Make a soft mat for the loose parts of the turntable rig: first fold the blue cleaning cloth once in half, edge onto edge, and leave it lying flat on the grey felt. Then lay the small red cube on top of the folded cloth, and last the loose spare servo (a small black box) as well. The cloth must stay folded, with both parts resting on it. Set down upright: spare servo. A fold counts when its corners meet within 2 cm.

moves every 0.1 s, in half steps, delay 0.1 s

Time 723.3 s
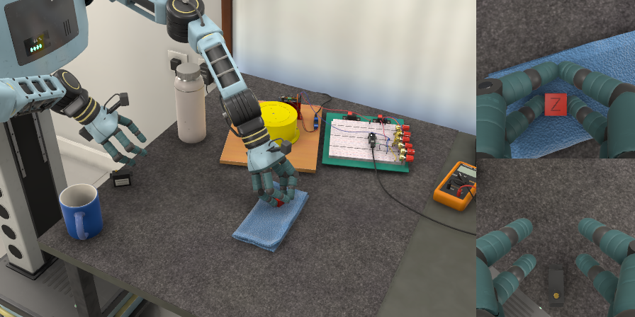C537 R443693519562577511517500402038t519473631i519527631m481527631r481473631e384616450 L527708496542582460431500428000t519508628i519495627m481485630r481516631e469639582

Lt500505502i500493503m500503499r500496499
Rt500503500i500497500m500497500r500503500 Lt500506502i500492503m500502499r500498499
Rt500508498i500488497m500488497r500512497 Lt500509502i500489503m500497500r500503500
Rt500504499i500495499m500495499r500505499 L498496501t500512501i500486502m500491500r500509500
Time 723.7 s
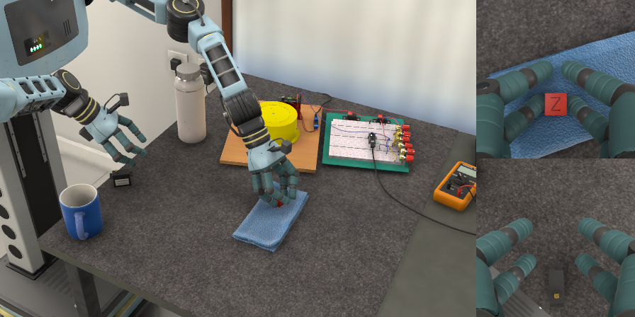C537 R443693519562577511517500402035t519474631i519526631m481526631r481474631e384616450 L527708496542582460431500428010t519514630i519488629m481483631r481517631e469639582

Rt500509497i500486496m500486496r500514496 Lt500512500i500486501m500490500r500510500
R496504501501498502500t500497501i500504501m500504501r500496501 L496478501t500508500m500491500
R490514501499498504500i500505502m500505502r500495502e494512493 L497450503
R485522500498496507500t500495502e492520492 L496418509
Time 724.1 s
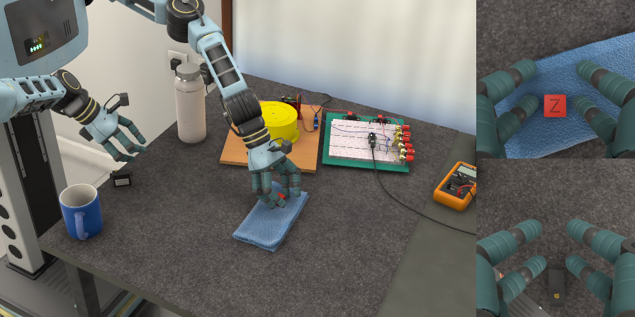C537 R443693519562578512518500402022t519479630i519518629m481518629r481482629e384617449 L527707495542582460431500428036t519526631i519474631m481474631r481526631e470637582

R481526499498496507500e490528494 L497394519499502498500
R481528499498496507500e490524492 L493390543
R483528498498498507500e492528494 L487396576
R483528498499498504500e488530495 L483410604
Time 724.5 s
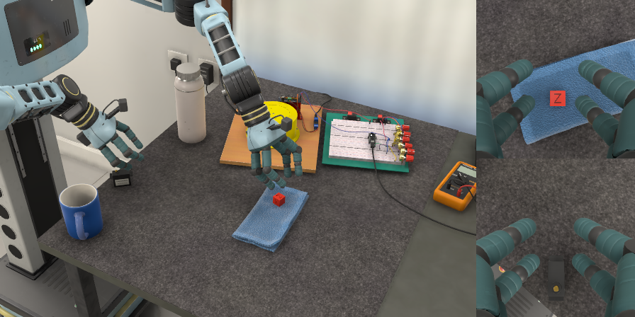C537 R440698519558580512520500402031t519476631i519523631m481524631r481476631e382621448 L527690499543581459430500428038t519527631i519473631m481472631r481527631e476627594

R485528500499498504500e488530495 L481420621501500502500
R485528500e486530494 L480426626
R487528499e489532497 L482430623
R489528499e487534497 L483442606
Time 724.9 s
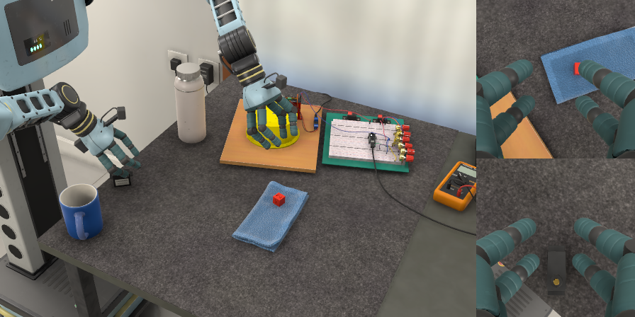C537 R437703519556582512521500402031t519476631i519524631m481524631r481476631e380627447 L524677519543581459431500428038t519527631i519473631m481472631r481527631e479618617

R489528499e487534497 L487456582
R491522498e487528497 L491472552
L495486526
hold
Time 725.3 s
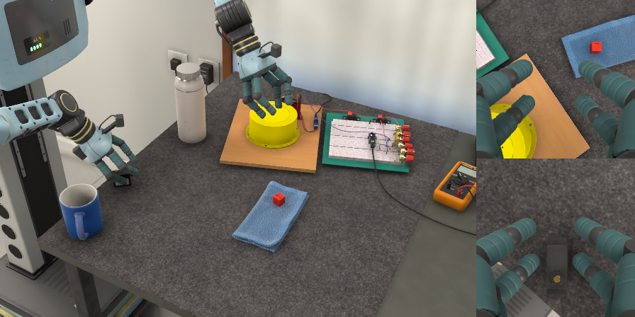C537 R436707518556582512521500402031t519476631i519524631m481524631r481476631e378632447 L522670532542581459430500428038t519527631i519473631m481472631r481527631e478616628

hold
hold
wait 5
Rt500512500i500489500m500488500r500512500
Rt500503499i500495499m500495499r500505499
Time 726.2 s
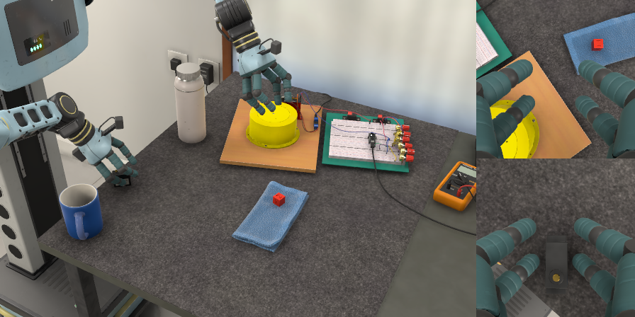C537 R436708518556582512521500402031t519476631i519523631m481524631r481476631e378632447 L522669532542581460431500428038t519527631i519473631m481472631r481527631e478616628

Rt500504500i500496500m500496500r500504500
Rt500505500i500494500m500494500r500506500
Rt500504500i500495500m500495500r500505500
Rt500505500i500495500m500498500r500505500
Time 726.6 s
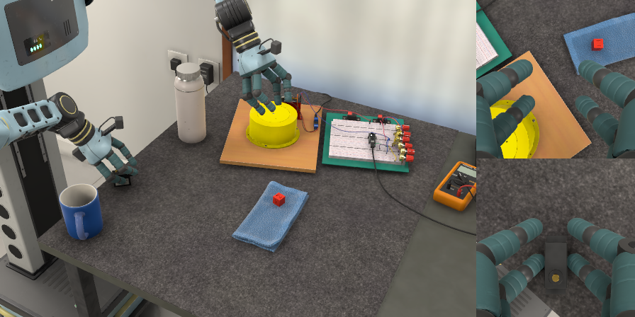C537 R436708518556582512521500402016t519484631i519516631m481517631r481483632e378632447 L522669532542581460430500428038t519527631i519473631m481472631r481527631e478616628

Rt500501499i500497499m500495498r500505498
Rt500505498i500493497m500490496r500510496 L500500500
Rt500507496i500488494m500484493r500515493
hold
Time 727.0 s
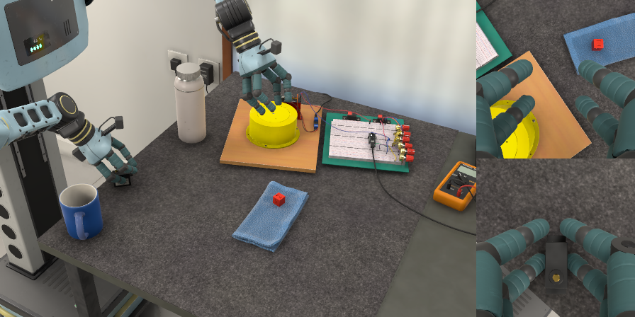C537 R436708518556582512521500402002t519490629i519508629m481516631r481485631e378632447 L522670532542581460431500428038t519527631i519473631m481472631r481527631e478616628

hold
Rt500499501i500501500m500489496r500511496
Rt500495502i500506502m500495498r500504498
hold
Rt500500501i500500501m500490496r500510496
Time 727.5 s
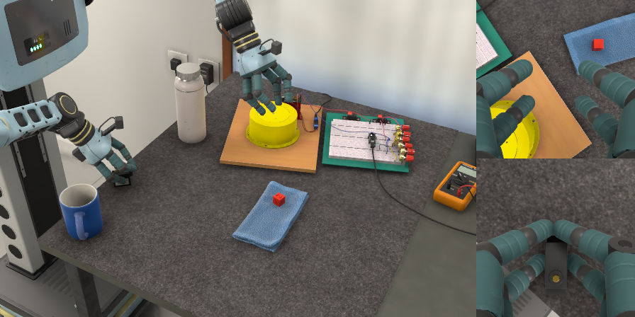C537 R436708518556582512521500402002t519489629i519507628m481516631r481484631e378632447 L522670532542581460430500428038t519527631i519473631m481472631r481527631e478616628

Rt500506498i500493497m500485494r500516494
hold
Rt500504498r500515494
Rt500499500i500501500m500489496r500511496
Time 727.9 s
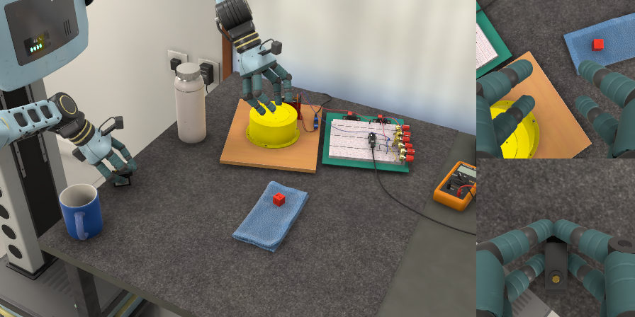C537 R436708518556582512521500402000t519492628i519505627m481516631r481485631e378632447 L522670532542581460430500428038t519527631i519473631m481472631r481527631e478616628

Rt500495502i500506503m500495499r500504499
hold
Rt500499500i500500501m500490496r500510496
Rt500505498i500493497m500484494r500515494
Ri500492496
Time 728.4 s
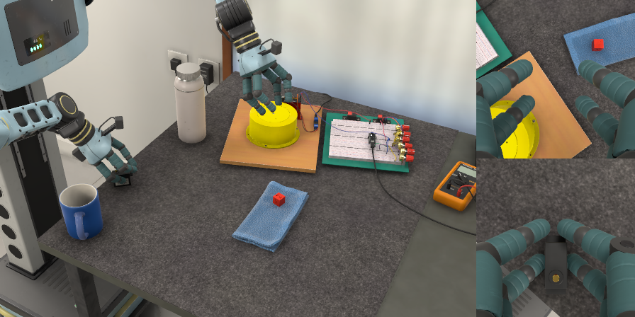C537 R436708518556582512521500402002t519489629i519507629m481516631r481485631e378632447 L522670532542581460430500428038t519527631i519473631m481472631r481527631e478616628

Rm500485494r500515494
hold
Rt500496501i500506502m500495498r500506498
Ri500507503m500496499r500505499
hold
Rt500501500i500498500m500490497r500510497
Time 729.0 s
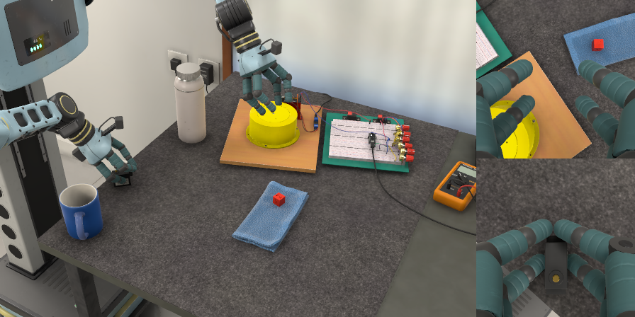C537 R436708518556582512521500402005t519488629i519509629m481516631r481484631e378632447 L522670532542581460430500428038t519527631i519473631m481472631r481527631e478616628

Rt500506498i500491496m500484494r500515494
hold
Ri500494497
Rt500499500i500501500m500489496r500511496
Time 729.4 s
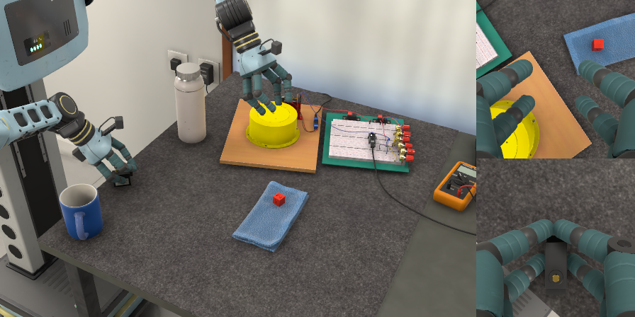C537 R436708518556582512521500402000t519491628i519505627m481516631r481485631e378632447 L522670532542581460430500428038t519527631i519473631m481472631r481527631e478616628

Rt500495502i500506502m500495498r500505498
hold
Rt500500501i500501500m500490496r500510496
Rt500506498i500493497m500485494r500515494
hold
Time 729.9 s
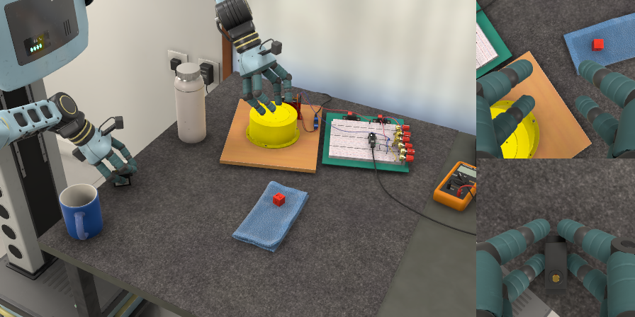C537 R436708518556582512521500402001t519490629i519508628m481516631r481485631e378632447 L522670532542581460430500428038t519527631i519473631m481472631r481527631e478616628

Rt500504498m500485494r500515494
Rt500499500i500500501m500489496r500511496
Rt500495502i500506503m500495499r500505499
hold
Rt500500499i500500499m500490497r500510497
Rt500505497i500493496m500484493r500515493
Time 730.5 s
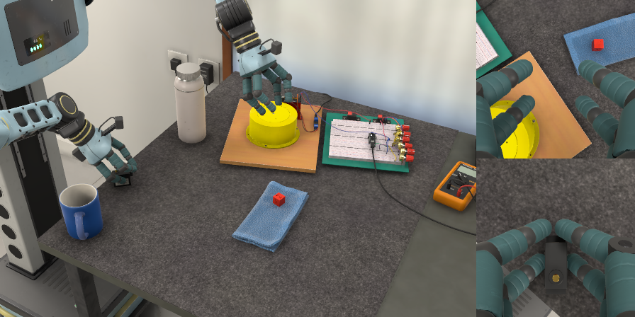C537 R436708518556582512521500402005t519488630i519509629m481516631r481484631e378632447 L522669532542581460430500428038t519527631i519473631m481472631r481527631e478616628

Ri500492496m500485494
Rm500485494r500515494
Rt500499501i500500501m500489496r500511496
Rt500496503i500507503m500495499r500504499
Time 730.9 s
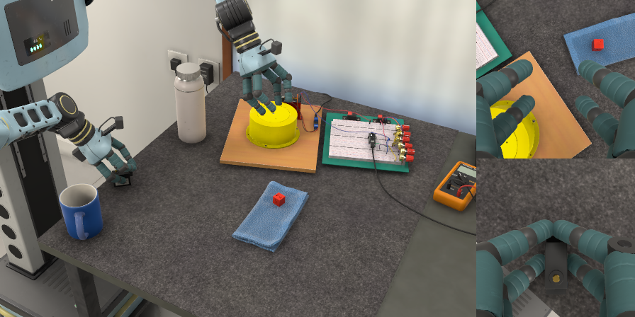C537 R436708518556582512521500402000t519491628i519505627m481516631r481485631e378632447 L522670532542581460430500428038t519527631i519473631m481472631r481527631e478616628

Rt500496502
R502486501t500501500i500501500m500490496r500510496
R508466500t500505498i500492497m500485494r500516494
R518448499t500505497i500491496
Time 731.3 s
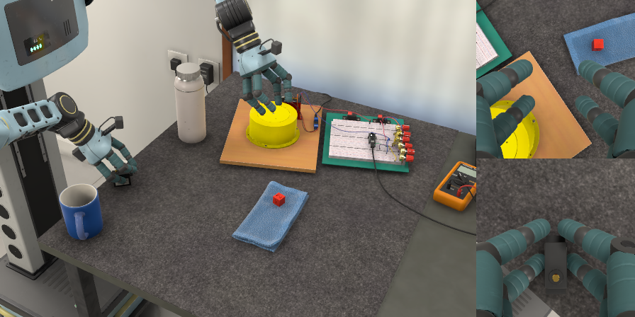C537 R436707518556582512521500402004t519489630i519509629m481516631r481484631e378631447 L522670532542581460430500428038t519527631i519473631m481472631r481527631e478616628

R527444499t500503498i500494497r500515494
R527454499t500499500i500501500m500489496r500511496
Rt500496502i500507502m500495498r500505498
R506488500t500496502
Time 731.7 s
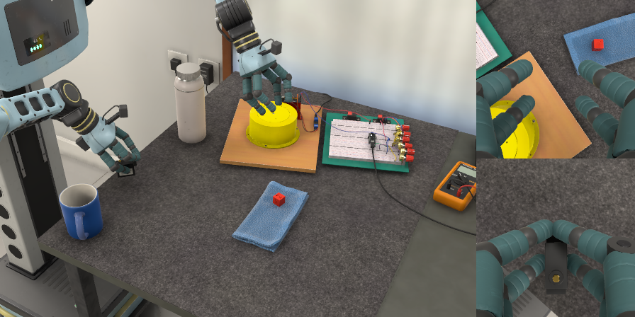C537 R440698518556582512521500402000t519491628i519505627m481516631r481485631e379625447 L522670532542581460430500428038t519527631i519473631m481472631r481527631e478616628

Rt500500501i500500501m500490496r500510496
Rt500505498i500492497m500485494r500515494
Rm500485494
R504498499i500494497
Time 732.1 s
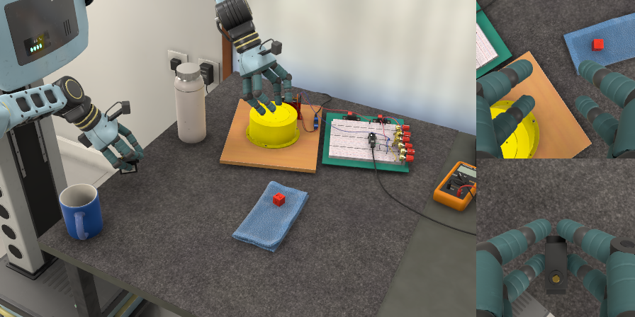C537 R441698518556582512521500402000t519491629i519505628m481516631r481485631e379625447 L522669532542581460430500428038t519527631i519473631m481472631r481527631e478616628

R525492487500504500500t500499500i500501500m500489496r500511496
R553484475500510500500t500495502i500507503m500495499r500505499
R586472458499516498500e524470512
R612466447499522498500t500501500i500501500m500490496r500510496
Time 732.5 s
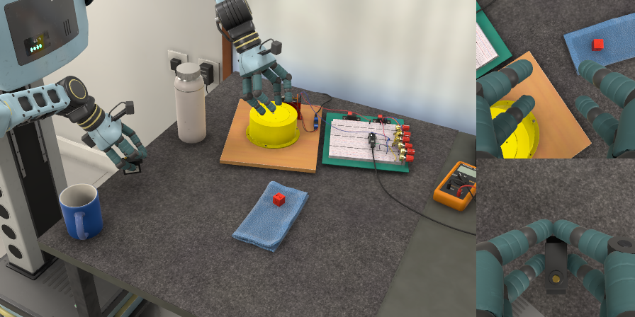C537 R446696515556582511518500402003t519489629i519508628m481516631r481484631e381623448 L522669532542581460431500428038t519527631i519473631m481472631r481527631e478616628

R630462438499524498500t500506498i500492497m500484494r500516494
R635466434499526498500t500506497i500491496r500515494
R639470431499526498500i500494497m500485494r500515494
R639476431499524498500t500499500i500500499m500489496r500511496e558488538
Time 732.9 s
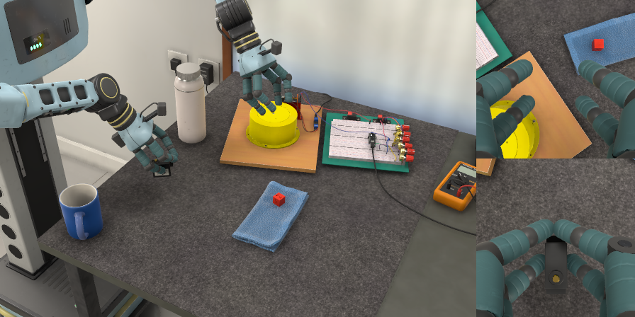C537 R468691505558582503504500400000t519492628i519505627m481516631r481485631e388619451 L522670532542581460431500428038t519527631i519473631m481472631r481527631e478615628

R639486431499524498500t500495502i500506502m500495498r500505498
R641492431499522498500
R641498431499522496500t500498501i500503502m500493498r500507498
R638506429499522496500t500504498i500495498m500487495r500513495
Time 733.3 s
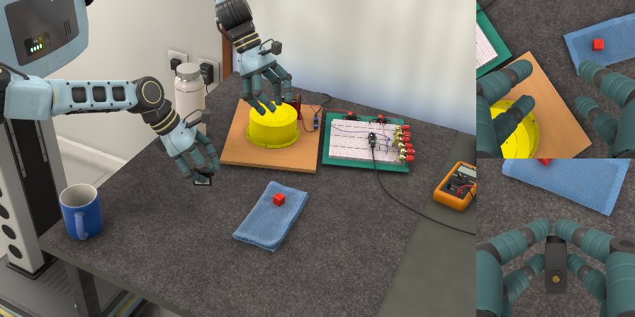C537 R492689493557582495491500400005t519488630i519509629m481516631r481484631e399619460 L522669532542581460431500428038t519527631i519473631m481472631r481527631e478616628

R633514433499522496500t500506498i500492497m500485494r500515494
R620524438499520496500t500505498m500485494r500515494
R587542456499514496500
R552560471499510496500t500499500i500501500m500489496r500511496
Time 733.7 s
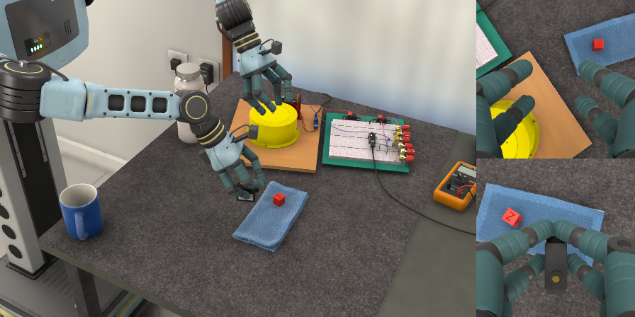C537 R515691481557581488479501402000t519492628i519505627m481516631r481485631e412628474 L522670532542581460431500428038t519527631i519473631m481472631r481527631e478616628

R521564486t500495502i500506503m500495499r500505499 L496498499
R505560495498502499500i500506502
R498548499t500500501i500501500m500490496r500510496
R496536499t500506498i500493497m500484494r500516494
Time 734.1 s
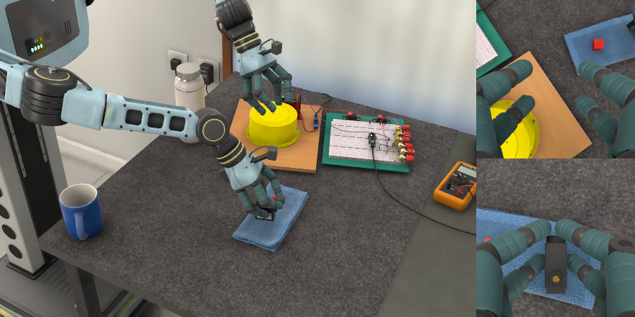C537 R520702479557581486476501403006t519488630i519509629m481516631r481484631e415635482 L522669532542581460430500428038t519527631i519473631m481472631r481527631e478616628

R496520499i500492496
Rt500504498i500494497m500485494r500515494
Rt500499500i500501500m500489496r500511496
Rt500495501i500506502m500495498r500505498
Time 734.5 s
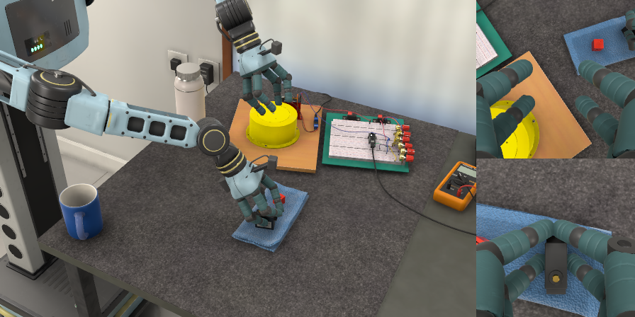C537 R520705479557581486476500403000t519492629i519505627m481516631r481485631e415637483 L522670532542581460430500428038t519527631i519473631m481472631r481527631e478616628

hold
Rt500499500i500500501m500490496r500510496
Rt500505498i500493497m500485494r500515494
Rm500485494r500515494
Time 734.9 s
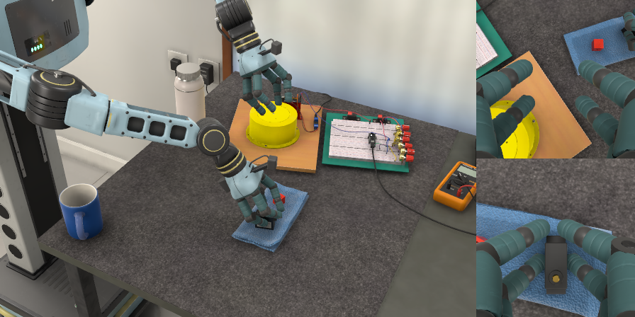C537 R520705479557581486476500403004t519488629i519508629m481516631r481484631e415637483 L522670532542581460431500428038t519527631i519473631m481472631r481527631e478616628

R492498500
R491498498
Rt500496502i500505502m500494498r500506498
Ri500506503m500495499r500505499
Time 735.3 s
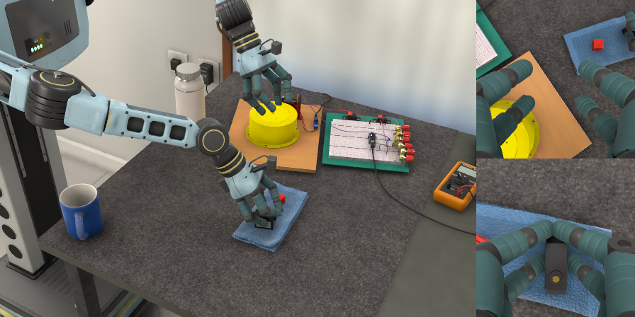C537 R519705478557581486476500403000t519491628i519505627m481516631r481485631e415637482 L522670532542581459430500428038t519527631i519473631m481472631r481527631e478616628

hold
Rt500501499i500499499m500490496r500510496
Rt500506498i500492497m500485494r500516494
Rt500504498i500494497m500487495r500513495
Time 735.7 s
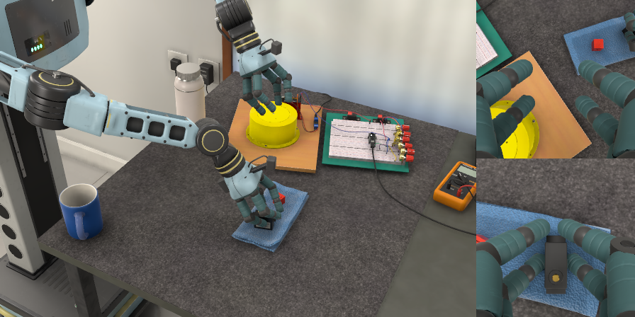C537 R519705478557581486476500403004t519489629i519509629m481516631r481484631e414637482 L522670532542581460430500428038t519527631i519473631m481472631r481527631e478616628

R496496501t500494501i500506501m500497498r500503498
R496494501t500484503i500518504m500508500r500492500
R496492501t500483502i500521503m500511500r500488500
R496476499t500488501i500516502m500512500r500488500
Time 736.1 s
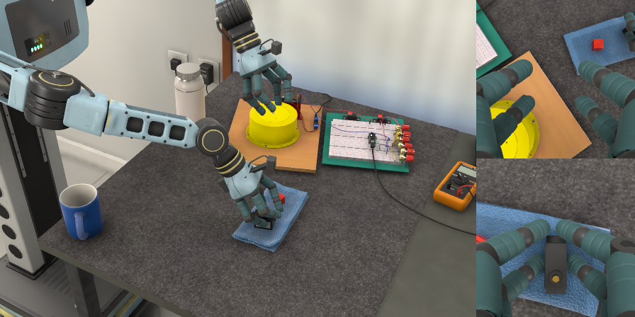C537 R519705478557581486476500403017t519481630i519515630m481519631r481482631e414636482 L522670532542581460430500428038t519527631i519473631m481472631r481527631e478616628

R496450499m500507500r500493500
R490420501
R481398505
R463388508
